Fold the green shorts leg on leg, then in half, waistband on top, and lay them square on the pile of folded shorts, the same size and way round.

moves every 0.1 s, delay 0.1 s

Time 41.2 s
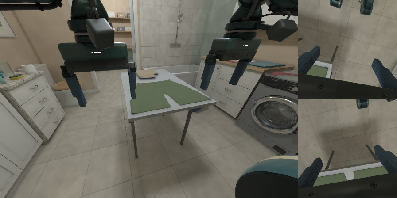C530 R560533326500600500405499469110e614498279 L479536306500600499405500468110e416493266 E482531

hold
E508502
E530506
E561511
E594517
E622523
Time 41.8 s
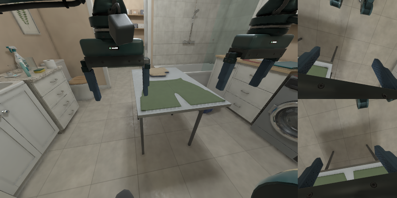C532 R573533317500600500401499483110e620498262 L490535309500600499401500483110e423493279 E491533

E642527
E652528
E650528
E637525
E613521
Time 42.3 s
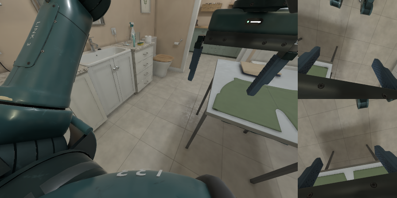C540 R615530247499600500417499556110e611495175 L549532298499600500417500555110e479490323 E535541

E581515
hold
hold
hold
hold
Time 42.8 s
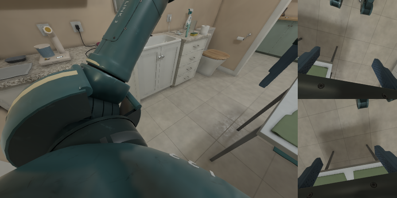C544 R614529209499600500441499581110e585494142 L569531280499600500441500581110e512489327 E555545

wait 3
E497500
E479500
E449500
E414500
E385500
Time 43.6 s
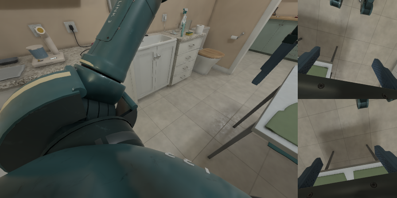C544 R615529217499600500436499576110e591494148 L566531284499600500435500576110e505489327 E551545

E367500
E364500
E375500
E401500
E436500
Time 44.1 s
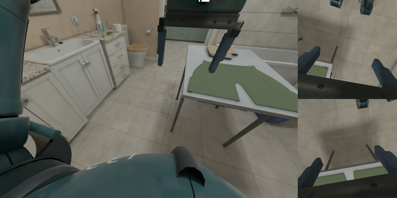C544 R601529288499600500402499521110e624494219 L521531311499600499402500521110e447489307 E513545

hold
hold
hold
hold
hold
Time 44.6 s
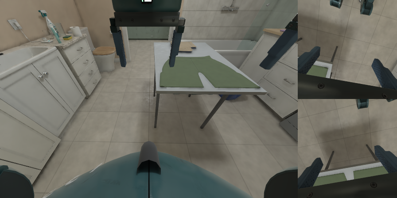C544 R586529307499600500400499499110e624494245 L503531312500600499400500498110e431489293 E500545

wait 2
B501501499
B502504496
B504508491
B506512487
B507516484
B509519481
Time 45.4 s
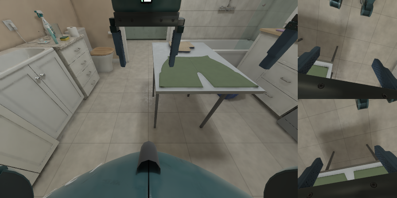C544 R586529307499600500400499499110e624494246 L503531312500600499400499498110e431489293 E500545

B511522478
B513525474
B514527471
B515530469
B516532467
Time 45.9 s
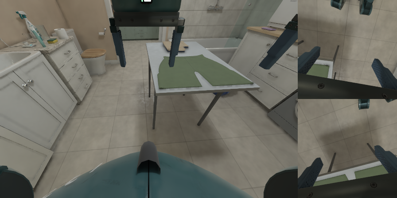C544 R586529307499600500400499499110e624494246 L503531312500600499400500498110e431489293 E500545

B517534464
B518535462
B519537461
B519538461
B520538460
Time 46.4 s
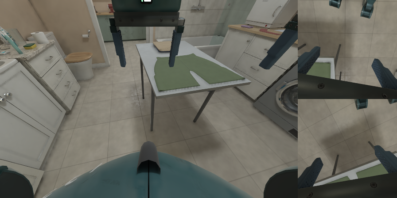C544 R586529307499600500400499499110e624494246 L503531312499600499400499498110e431489293 E500545

B520538460
B520538460
B519538460
B519537461
B518536462
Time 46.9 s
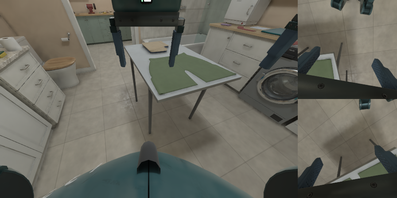C544 R586529307499600500400499499110e624494245 L503531312500600499400500498110e431489293 E500545

B518534464
B517533466
B516531468
B514528470
B512525473
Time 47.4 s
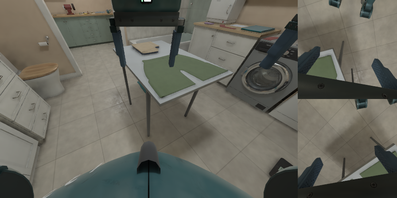C544 R586529307499600500400499499110e624494245 L503531312500600499400500498110e431489293 E500545

B511522476
B510520480
B508517483
B506513487
B504509490
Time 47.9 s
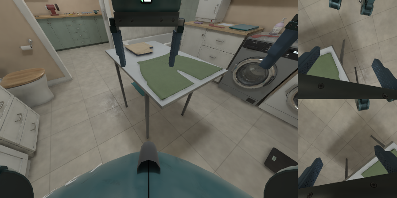C544 R586529307500600500400500499110e624494245 L503531312500600499400500498110e431489293 E500545

B503505494
hold
hold
hold
hold
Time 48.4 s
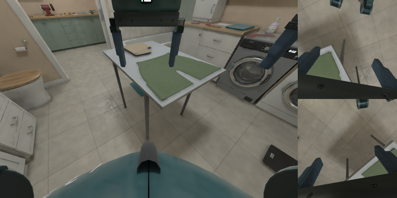C544 R586529307499600500400499499110e624494245 L503531312500600499400500498110e431489293 E500545

hold
hold
B501501498
B502504496
B503507493
B504510490
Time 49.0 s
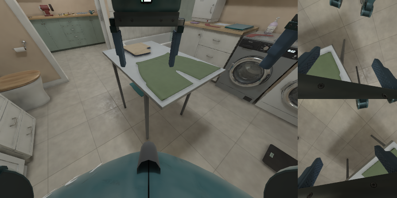C544 R586529307499600500400499499110e624494246 L503531312499600499400499498110e431489292 E500545

B506512487
B507515485
B509517482
B510519480
B511521477
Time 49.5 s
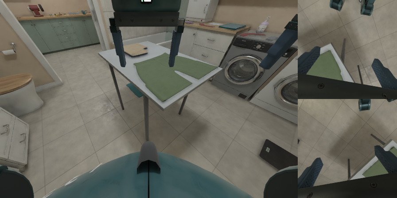C544 R586528307499600500400499499110e625494246 L503531312500600499400500498110e432489292 E500545

B512524475
B513526472
B514528470
B515530468
B516532467
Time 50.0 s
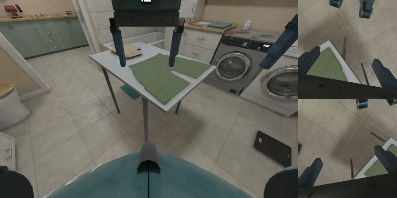C544 R586529307499600500400499499110e625494246 L503531312499600499400499498110e432489291 E500545

B517533465
B518534464
B518535462
B519536461
B520538460
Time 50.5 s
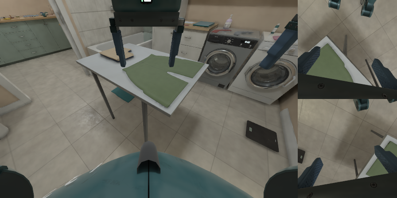C544 R586529307499600500400499499110e626494246 L503531312500600499400499498110e432489291 E500545

B520539459
B520539458
B520539458
B521539458
B521540458
